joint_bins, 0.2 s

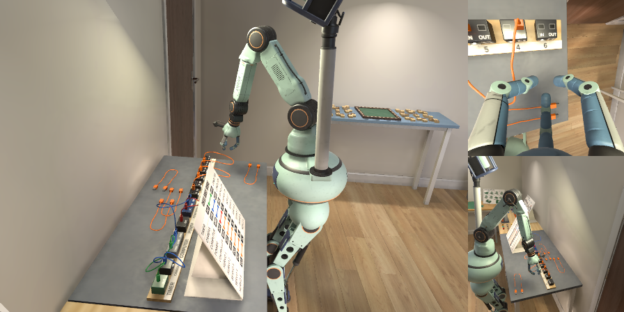R joints 28 28 135 34 -7 61, 347 -226 129, 22 -24 -94, -56 -83 8, 29, tips 0 -23 146, 20 11 146, -20 11 147. Torso joints 313. Base. Camera 175 1478 843, 7 -91 -41, -99 -10 4

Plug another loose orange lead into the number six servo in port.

114 139 144 158 79 158 54 128 128 128 128 128 128 128 128 128 128 128 128 128
